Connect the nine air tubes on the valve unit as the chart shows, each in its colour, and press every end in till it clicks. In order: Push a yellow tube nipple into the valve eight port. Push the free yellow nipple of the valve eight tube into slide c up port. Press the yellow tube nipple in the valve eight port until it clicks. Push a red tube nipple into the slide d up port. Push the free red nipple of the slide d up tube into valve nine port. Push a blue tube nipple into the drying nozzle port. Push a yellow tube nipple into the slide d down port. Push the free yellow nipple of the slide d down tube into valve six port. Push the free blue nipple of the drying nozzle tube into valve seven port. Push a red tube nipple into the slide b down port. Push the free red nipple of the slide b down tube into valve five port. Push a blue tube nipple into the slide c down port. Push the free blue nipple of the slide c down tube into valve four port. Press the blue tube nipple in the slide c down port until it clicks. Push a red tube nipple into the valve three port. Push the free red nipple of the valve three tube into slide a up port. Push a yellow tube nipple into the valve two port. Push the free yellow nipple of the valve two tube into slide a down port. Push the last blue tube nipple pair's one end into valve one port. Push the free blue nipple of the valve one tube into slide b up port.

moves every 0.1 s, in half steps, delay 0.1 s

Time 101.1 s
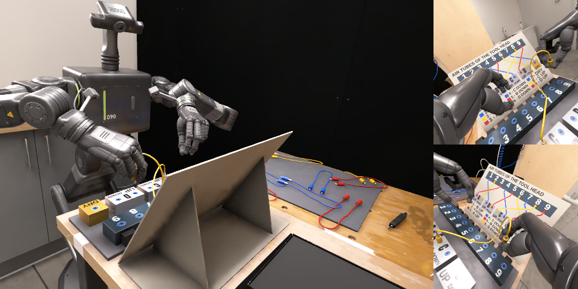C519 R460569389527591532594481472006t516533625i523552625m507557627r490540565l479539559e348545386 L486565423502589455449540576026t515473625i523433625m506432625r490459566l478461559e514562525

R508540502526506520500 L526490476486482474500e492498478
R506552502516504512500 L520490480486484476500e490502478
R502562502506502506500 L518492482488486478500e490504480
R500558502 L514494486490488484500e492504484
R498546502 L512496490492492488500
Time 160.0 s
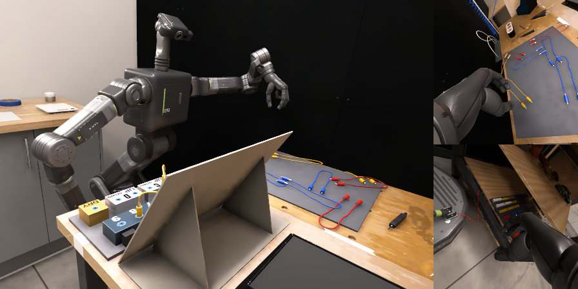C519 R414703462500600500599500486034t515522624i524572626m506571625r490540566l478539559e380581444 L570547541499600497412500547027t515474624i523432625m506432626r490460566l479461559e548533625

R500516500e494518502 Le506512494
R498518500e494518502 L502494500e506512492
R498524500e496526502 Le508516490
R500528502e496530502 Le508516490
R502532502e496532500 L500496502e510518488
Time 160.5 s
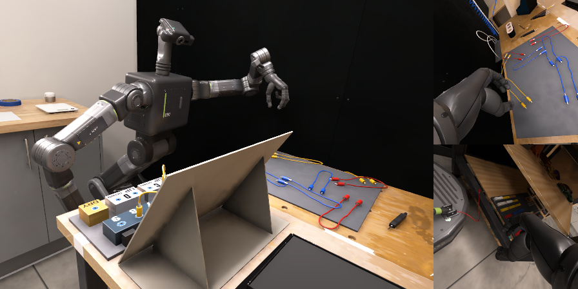C519 R413708462500600500599500486034t515522624i524572626m506571625r490540566l478539559e379586444 L570546541499600497412500547027t515474624i523432625m506432626r490460566l479461559e550536624

R500534502e496536500 Le510520486
R500538500500500502500e498538500 Le512522484
R500540500e500540500 Le512522482
R500544500e502544500 Le512524482
R500544500e502546500 Le514524482
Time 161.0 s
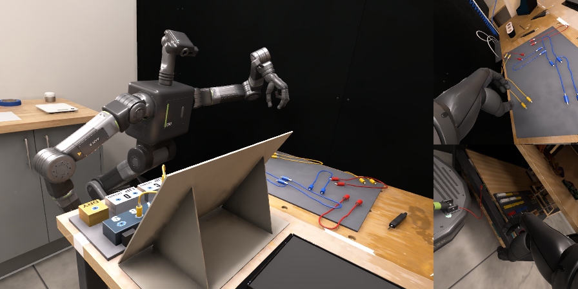C519 R413718463499600500599501486034t515522624i524572626m506571625r490540566l478539559e378595444 L570546541499600497412500547027t515474624i523432625m506432626r490460566l479461559e552542620

R500544500e502546500 Le514524480
R500546502e502548502 Le514524478
R500546500e502548502 Le512522480
R498546500e502548502 Le512522478
R498544500e504544498 Le512522478
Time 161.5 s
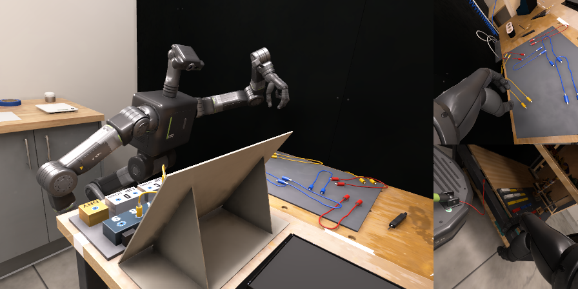C519 R413730463499600500599501486034t515522624i524572626m506571625r490540566l478539559e379608445 L570546541499600497412500547027t515474624i523432625m506432626r490460566l479461559e556548615

R502542502e504544498 Le510516482
R502540502e504542496 Le504510490
R500538500e504540496 Le500506494
R500534500e504538494 Le498506494
R502532500e506536492 Le498508492
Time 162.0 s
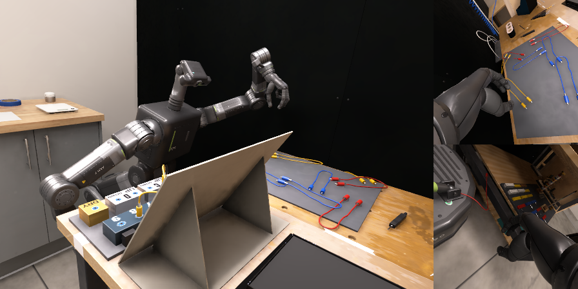C519 R413741463499600500599501486034t515522624i524572626m506571625r490540566l478539559e380619444 L570546541499600497412500547027t515474624i523432625m506432626r490460566l479461559e557551611

R500528500e506532492 L500500502e498510492
R502524498e504528494 L500500502e496508494
R500520500e500524500 Le496506498
R502516502500500498500e498520502 L500500502e498504498
R502510502e498514504 L498500502e498502498
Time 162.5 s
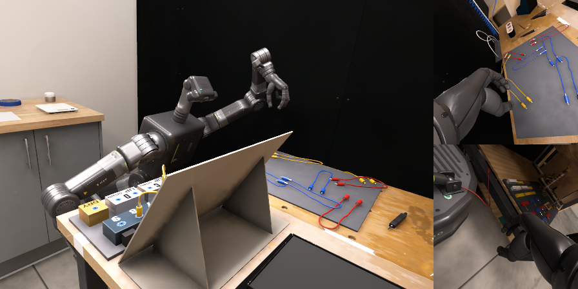C519 R413749462499600500599501486034t515522624i524572626m506571625r490540566l478539559e381627443 L570547541498600497412500547027t515474624i523432625m506432626r490460566l479461559e557553609

R500508502e496510506
Re496504504
R500500500
hold
hold
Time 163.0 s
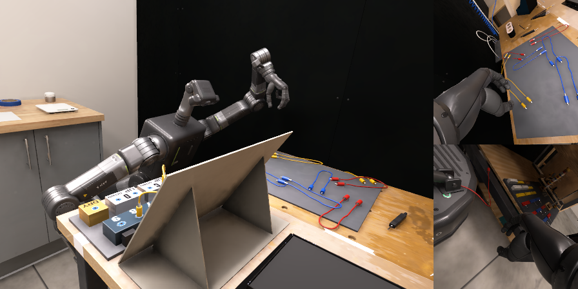C519 R414750462500600500599500486034t515522624i524572626m506571625r490540566l478539559e380628443 L570547541499600497412500547027t515474624i523432625m506432626r490460566l479461559e557554609

R522496514504494492500t500499500m500501500
R548492527508488484500
R570488539514484478500
R577488545516482474500
R579492547516480472500
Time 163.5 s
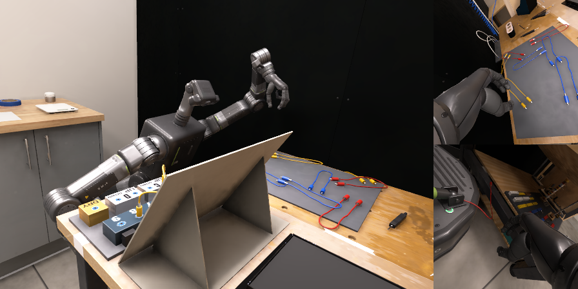C519 R425749468511599507599489494035t515522624i524572626m506572625r490540566l478539559e382630443 L570547541499600497412500547027t515474624i523432625m506432626r490460566l479461559e557554609

R577496545514480474500
R566508537512484478500
R552520529510488484500
R532532520508492490500
R514534510 L500498502
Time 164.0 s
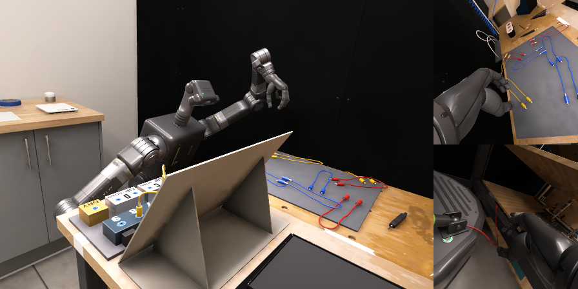C519 R442751478528594520595470506035t515522624i524572626m506572625r490540566l478539559e388640444 L570547541499600497412500547027t515474624i523432625m506432626r490460566l479461559e557554609

R502524504500500500500
hold
hold
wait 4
R498498502
hold
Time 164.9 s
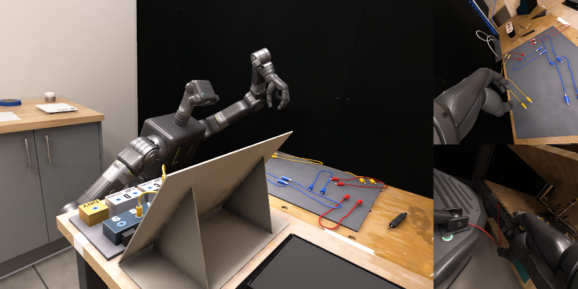C519 R443755479529594521595470506035t515522624i524572626m506572625r490540566l478539559e390645447 L570547541499600497412500547027t515474624i523432625m506432626r490460566l479461559e557554609

hold
hold
R506520506508500500500
R514540510516500502500
R518546512514500502500
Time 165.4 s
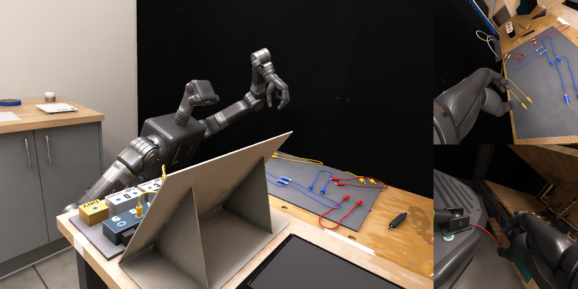C519 R444758480528593525595470505035t515522624i524572626m506572625r490540566l478539559e391647447 L570547541499600497412500547027t515474624i523432625m506432626r490460566l479461559e557554609

R514538512508500502500
R508530512
R508522508
hold
R502502502
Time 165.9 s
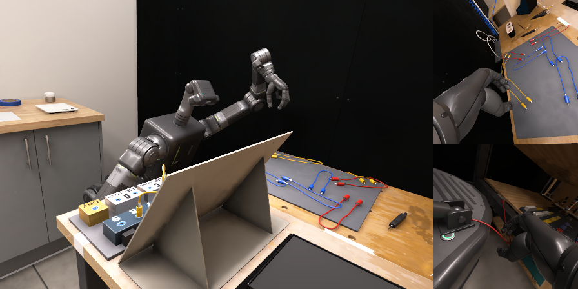C519 R447766483528591530595470503035t515522624i524572626m506572625r490540566l478539559e398656452 L570547541499600497412500547027t515474624i523432625m506432626r490460566l479461559e557554609

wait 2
R500500500
R500502500t500503500i500497500m500497500
Rt500505500i500494500m500495500
R500500502m500495500
Rt500504500i500494500m500495500
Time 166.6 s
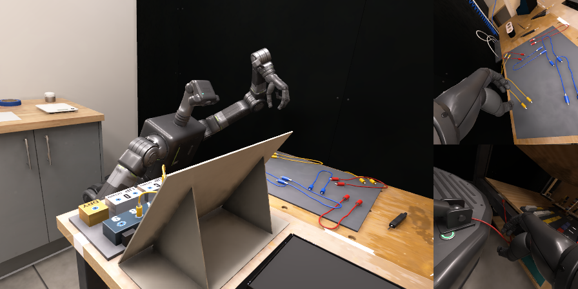C519 R447767483527592529595470503030t515524624i524569626m506570625r490540566l478539559e399657453 L570547541499600497412500547027t515474624i523432625m506432626r490460566l479461559e557554609

Rt500504500i500494500m500495500
Rt500504500i500494500m500495500
Rt500504500i500494500m500495500
Rt500504500i500494500m500495500
Rt500504500i500494500m500495500
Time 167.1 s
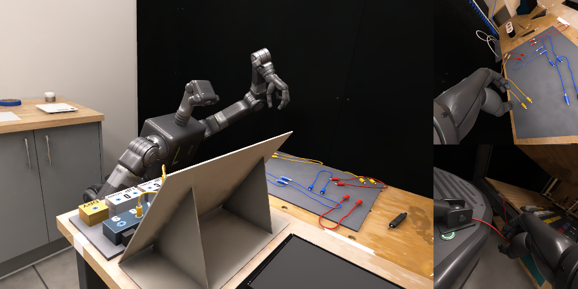C519 R447767483527592529595470503015t515530624i524560626m506562625r490540566l478539559e399657453 L570547541499600497412500547027t515474624i523432625m506432626r490460566l479461559e557554609

Rt500504500i500493500m500495500
Rt500504500m500495500
Rt500505500i499496499m500495500
Rt500505500i499495499m500494500
Rt500505500i500496499m500494500
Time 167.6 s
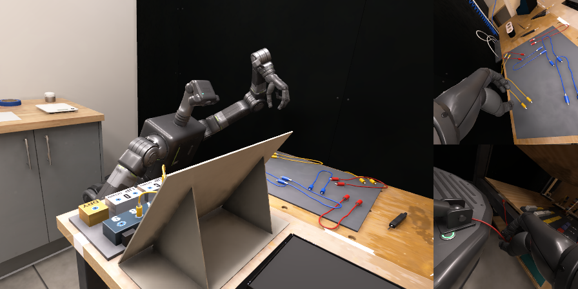C519 R447767483527592529595470503001t515537624i524551626m506554626r490540566l478539559e399657453 L570547541499600497412500547027t515474624i523432625m506432626r490460566l479461559e557554609

Rt500505500m500494500
Rt500506500
Rt500507499
Rt500507499
Rt500506498i498496499m499496498
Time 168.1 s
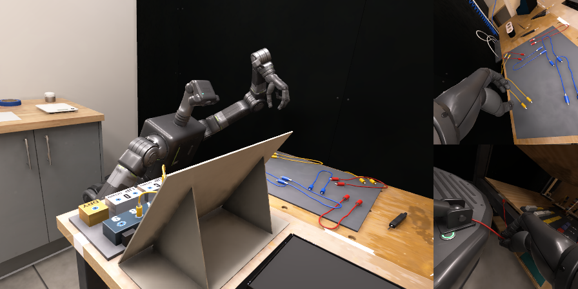C519 R447767483527592529595470503000t515540626i525549625m507548627r490540566l478539559e399657453 L570547541499600497412500547027t515474624i523432625m506432626r490460566l479461559e557554609

Rt501510496i498494498m499494497r500501498l500500498
R500492500t501514494i497492497m499492495r500500497l501500497
R500482500r500500497
R498470500r500500497l501501498
R500460500r500500497l501501498
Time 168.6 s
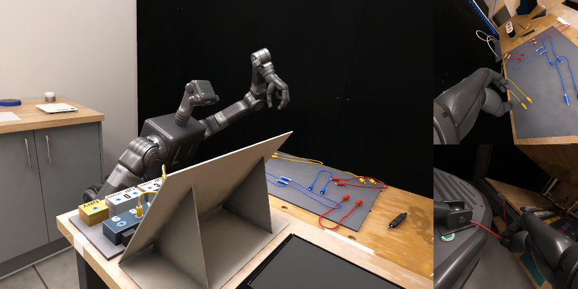C519 R447766483527592529596470503000t515542625i524547625m507547625r490540563l479539557e398656452 L570547541499600497412500547027t515474624i523432625m506432626r490460566l479461559e557554609

R500456502r500500497l500500498
R500452500r500500497l500500498
R498452502l500500498e486464474
R500452500r500501497l500501498
R500456502l500501498
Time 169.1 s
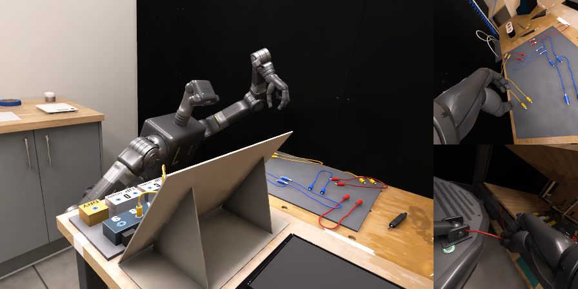C519 R447755483527592529596471503000t516542625i524547625m507547625r490540559l479540553e393647446 L570547541499600497412500547027t515474624i523432625m506432626r490460566l479461559e557554609

R500462500
R500472500r499501499l500501499
hold
Rr500501499
Rr500502499
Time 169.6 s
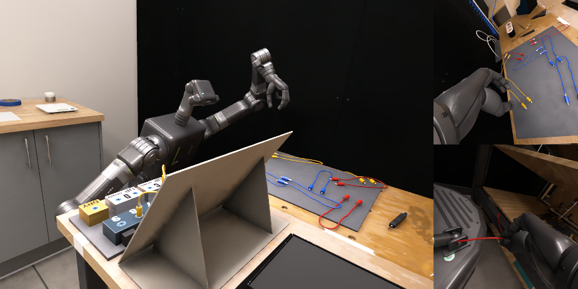C519 R447747483527592529596471503000t516542625i524547625m507547625r490542556l478542551e390641443 L570547541499600497412500547027t515474624i523432625m506432626r490460566l479461559e557554609

hold
hold
hold
hold
R494492492
R490484484
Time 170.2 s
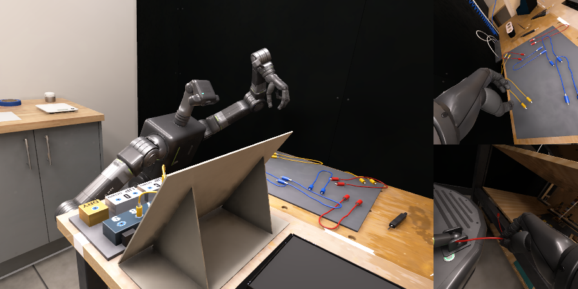C519 R447747483527592530595470503000t516542625i524547625m507547625r490543556l478542551e390641443 L570547541499600497412500547027t515474624i523432625m506432626r490460566l479461559e557554609

R486480478
R486480476
R486478474
R486478474
R486478476
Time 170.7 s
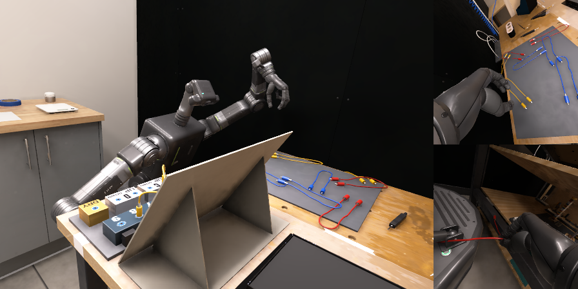C519 R444743477527592529595470503000t516542625i524547625m507547625r490543556l478542551e390635439 L570547541499600497412500547027t515474624i523432625m506432626r490460566l479461559e557554609

R488482478
R494488486
hold
hold
R500498502
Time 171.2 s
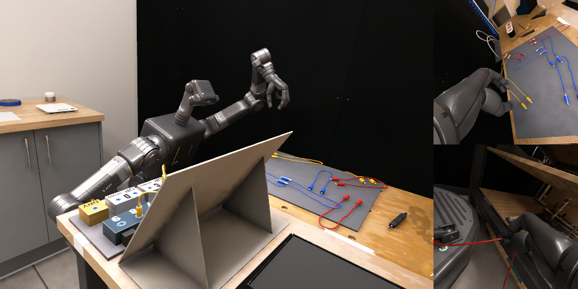C519 R441740473527592530595470503000t516542625i524547625m507547625r490543556l478542551e390631436 L570547541499600497412500547027t515474624i523432625m506432626r490460566l479461559e557554609

hold
hold
hold
hold
R498496500
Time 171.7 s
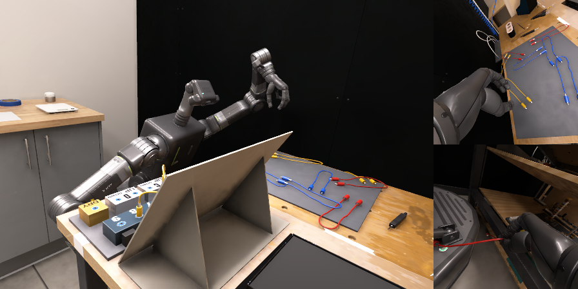C519 R442740473527592530595470503000t516542625i524547625m507547625r490543556l478542551e390631436 L570547541499600497412500547027t515474624i523432625m506432626r490460566l479461559e557554609

R500494500 L500500502
R500488500e494492504 Le498496506
R502484500e490486508 Le498492512
R500478500500500498500e490482512 L498498504e496488514
R500476502e490480512 Le498490514
